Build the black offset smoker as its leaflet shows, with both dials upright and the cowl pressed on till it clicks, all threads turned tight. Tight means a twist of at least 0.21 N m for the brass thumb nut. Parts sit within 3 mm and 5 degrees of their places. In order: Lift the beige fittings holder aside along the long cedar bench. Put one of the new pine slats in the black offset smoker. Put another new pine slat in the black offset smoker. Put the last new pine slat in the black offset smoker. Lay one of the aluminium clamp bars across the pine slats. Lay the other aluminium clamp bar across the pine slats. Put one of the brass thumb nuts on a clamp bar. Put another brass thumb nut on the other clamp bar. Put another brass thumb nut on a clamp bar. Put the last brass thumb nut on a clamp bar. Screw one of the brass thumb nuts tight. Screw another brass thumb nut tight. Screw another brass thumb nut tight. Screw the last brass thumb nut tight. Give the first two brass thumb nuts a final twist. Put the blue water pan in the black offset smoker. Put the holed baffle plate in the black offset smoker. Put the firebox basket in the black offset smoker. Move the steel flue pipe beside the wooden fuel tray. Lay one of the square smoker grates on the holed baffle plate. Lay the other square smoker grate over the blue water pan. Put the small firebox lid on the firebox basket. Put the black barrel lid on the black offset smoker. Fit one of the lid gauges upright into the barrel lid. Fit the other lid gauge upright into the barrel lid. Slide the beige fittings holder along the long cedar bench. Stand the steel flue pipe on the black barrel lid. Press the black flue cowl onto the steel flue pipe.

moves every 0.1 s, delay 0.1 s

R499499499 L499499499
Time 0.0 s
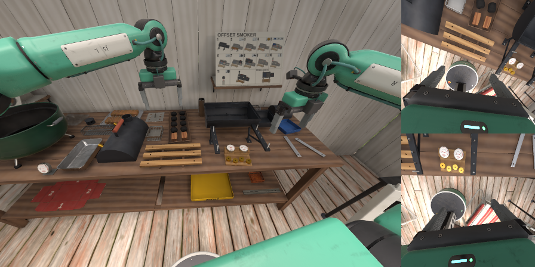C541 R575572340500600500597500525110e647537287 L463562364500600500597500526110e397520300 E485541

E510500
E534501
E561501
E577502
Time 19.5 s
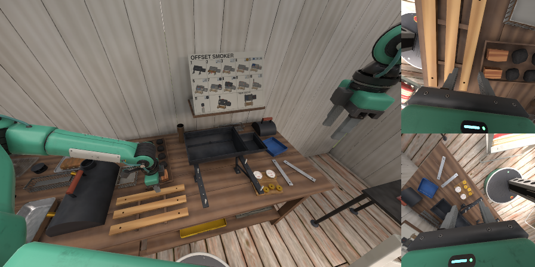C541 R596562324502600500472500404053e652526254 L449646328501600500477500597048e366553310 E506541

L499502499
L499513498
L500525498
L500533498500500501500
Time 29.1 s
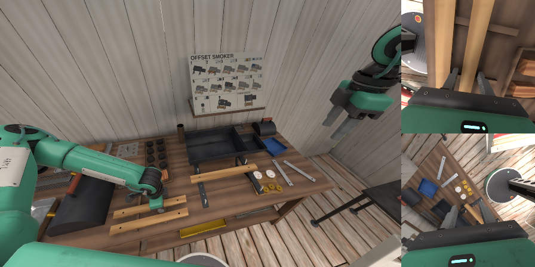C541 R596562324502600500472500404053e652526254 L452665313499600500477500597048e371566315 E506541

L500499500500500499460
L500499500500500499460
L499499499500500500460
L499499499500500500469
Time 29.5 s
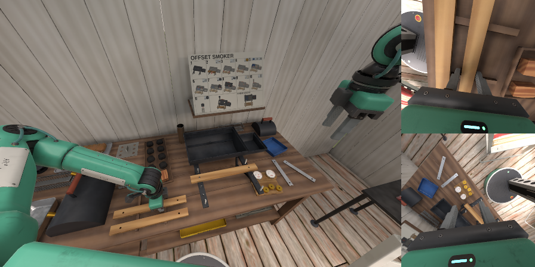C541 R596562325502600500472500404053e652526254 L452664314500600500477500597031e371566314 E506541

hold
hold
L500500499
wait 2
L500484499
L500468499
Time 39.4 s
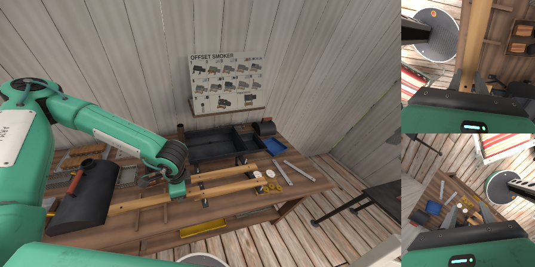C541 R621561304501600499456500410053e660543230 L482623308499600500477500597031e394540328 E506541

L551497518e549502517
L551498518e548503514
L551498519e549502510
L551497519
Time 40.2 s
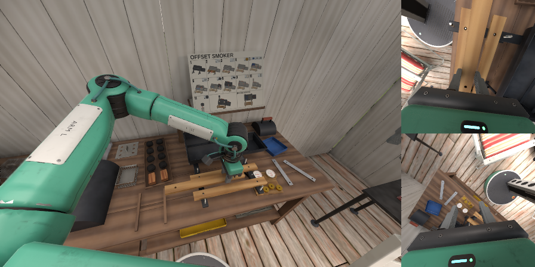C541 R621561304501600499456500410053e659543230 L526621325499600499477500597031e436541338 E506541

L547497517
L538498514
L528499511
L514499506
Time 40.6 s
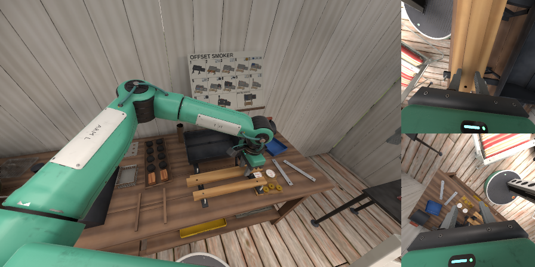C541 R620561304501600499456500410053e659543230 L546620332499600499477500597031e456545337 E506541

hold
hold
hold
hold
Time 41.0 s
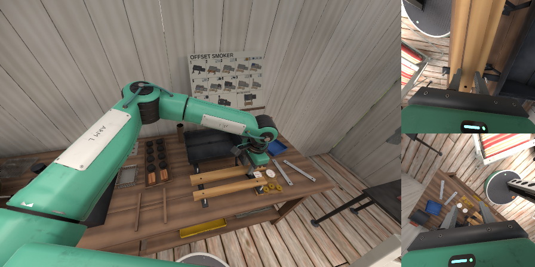C541 R620561304501600499456500410053e659543230 L547620333499600500477500597031e457545336 E506541

hold
L499509499
L499519499
L499521500
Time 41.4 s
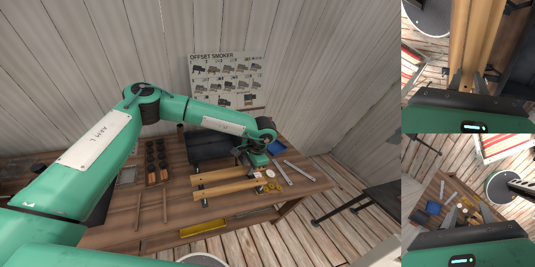C541 R620561304501600499456500410053e659543230 L547623333499600500477500597031e457546337 E506541

L500516500
L499511499
L499508499
L499506499
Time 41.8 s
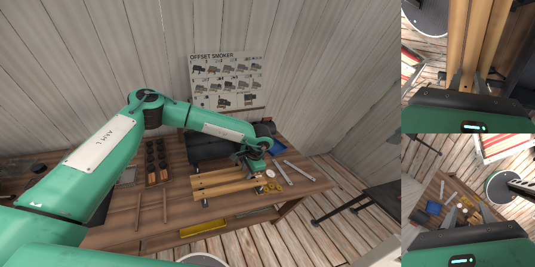C541 R620561304501600499456500410053e659543230 L547630333499600500477500597031e459550337 E506541

L499505499
L499503499
hold
hold
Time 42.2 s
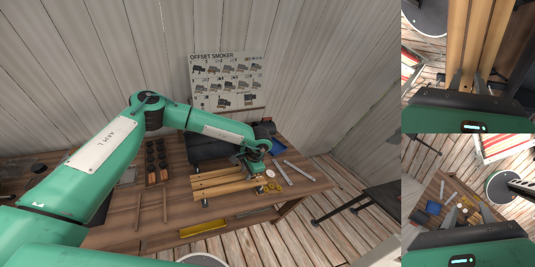C541 R620561304501600499456500410053e659543230 L548632333499600500477500597031e459552337 E506541

hold
hold
hold
L498499499
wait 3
L499499500500500500511
hold
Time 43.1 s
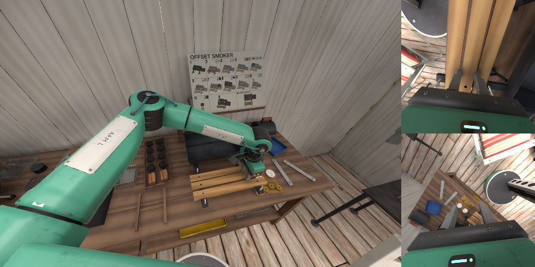C541 R620561304501600499456500410053e659543230 L547632333499600500478500597034e459552337 E506541

hold
hold
R500505503500501500488 L496492499500501500500
R503517511500503499500 L492478499500502500500
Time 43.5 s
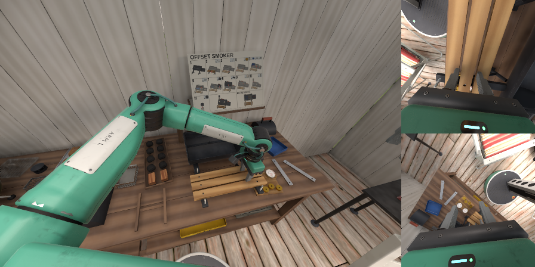C541 R620561304501600499456500410049e659543230 L547632333499600500478500597042e459552337 E506541

R505529518500505499500 L481469501500505500500e481480502
R507539524501506500500 L467467502500509500500e467477503
R508543527501506500500 L455469503500511500500e455480503
R508545528501506500500 L451472503500512500500e452483501
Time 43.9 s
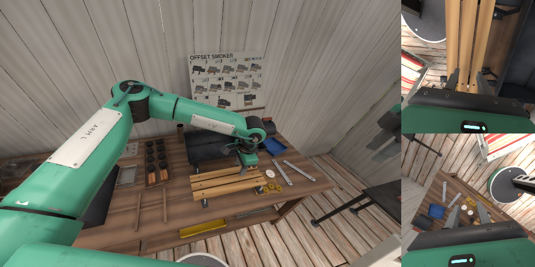C541 R623576313501600499449500414041e659545232 L537620334499600500487500599042e450545338 E506541

R508545529501506500500 L450473503500512500500
R509545528501506500500 L450474503500511500500
R509544528501506499500 L450474503499511500500
R509544528501507499500 L450473503499512500500
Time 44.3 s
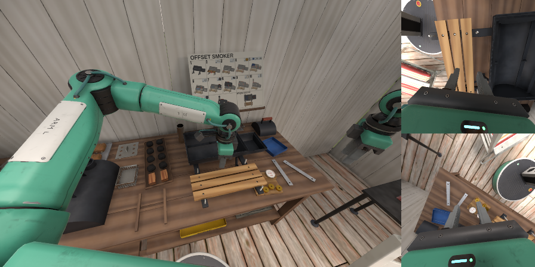C541 R628595325501600499441500419041e659545238 L516609335500600500504500600042e428537337 E506541

R508545528501507500500 L449474504500512501500
R508545528501506500500e493499531 L450474504500512501500
R509545528501506500500e492499533 L450474503500512500500e453491481
R509544529501506500500e491507535 L450474503500512500500
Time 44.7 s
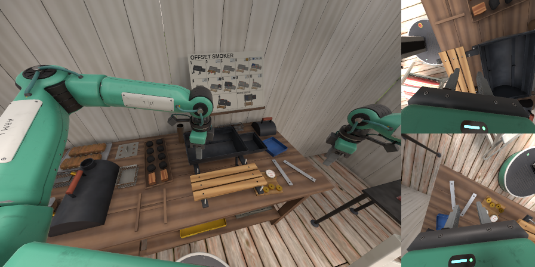C541 R632615338502600499434500425041e657544249 L495598337500600500522500598042e406533331 E506541

R509544529501507500500e491515534 L450474503499511500500
R509545529501507500500e489516535 L450474503499511501500
R508544528501506500500e486513538 L450473504500512501500
R508543528501506499500e484514538 L450473504500512500500
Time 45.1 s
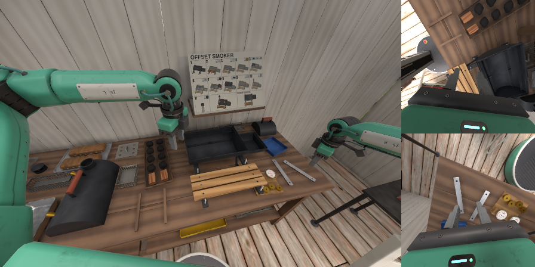C541 R637634350501600499427500432041e654549262 L474587339500600500538500592042e386531321 E506541

R507537525501506499500 L450474503500511500500
R505529519501505500500 L450474503500511501500
R503518512 L451474503500512501500
R501507505501501500500 L451473503500512500500
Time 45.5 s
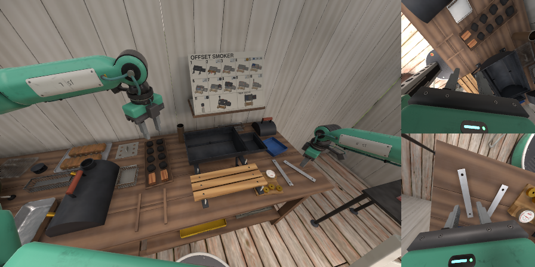C541 R640650360502600499422501438041e648555275 L453576340500600500554500584042e369532308 E506541

L451474503500511500500e476505473
L451475503500511501500e479503474
R499499499 L457478503500510501500e485503480
L467482503500508501500e490502486
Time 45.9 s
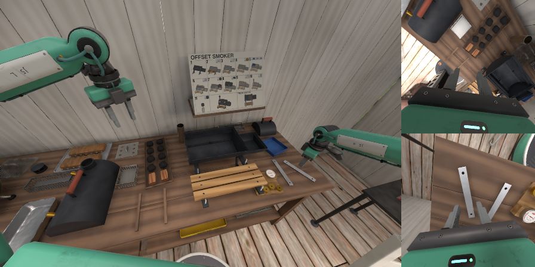C541 R641650361502600499422501438041e647556277 L433565342500600500568500574042e358534296 E506541

L479488502500505500500
hold
hold
L500499498500500501500
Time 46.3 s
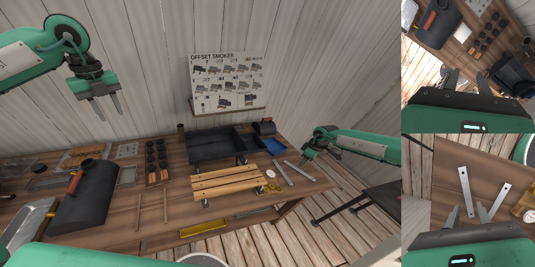C541 R640650361502600499422501438041e647556277 L425561343500600500572500569042e354535291 E506541

hold
L500499499
R501505498
R504516495
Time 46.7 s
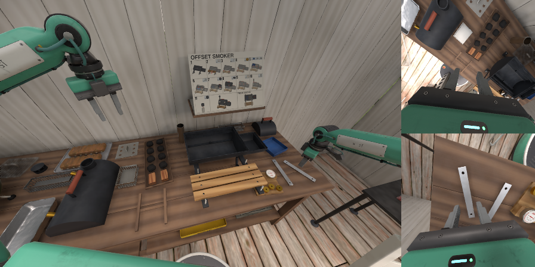C541 R640651361502600499422501438041e647556277 L425561343500600500572500569042e354535291 E506541

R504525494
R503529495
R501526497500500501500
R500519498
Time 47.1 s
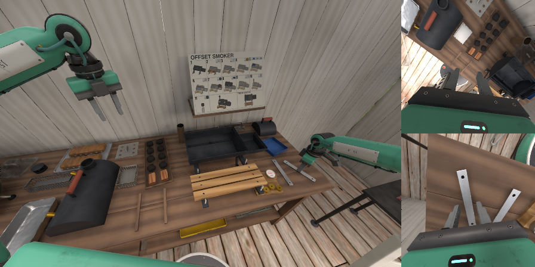C541 R642662359502600499422501438041e647561278 L425561343500600500572501569042e354535291 E506541

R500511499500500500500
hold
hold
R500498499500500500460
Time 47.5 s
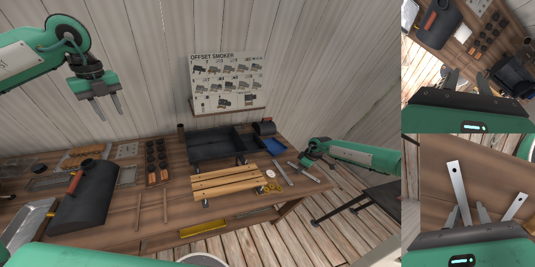C541 R642666359501600499422500438041e646564279 L425561343500600500572501569042e354535291 E506541

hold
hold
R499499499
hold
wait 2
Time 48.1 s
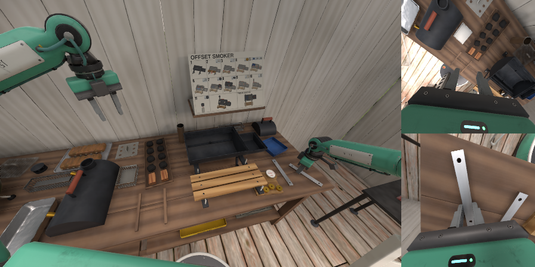C541 R642666359501600499422500438021e646564279 L425561343500600500572501569042e354535291 E506541

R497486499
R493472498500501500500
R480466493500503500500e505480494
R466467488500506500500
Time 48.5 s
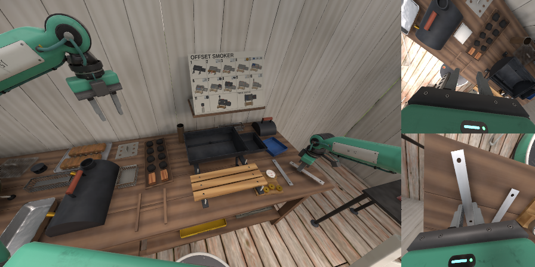C541 R640659358501600499421500439021e647561277 L425561343500600500572501569042e354535291 E506541

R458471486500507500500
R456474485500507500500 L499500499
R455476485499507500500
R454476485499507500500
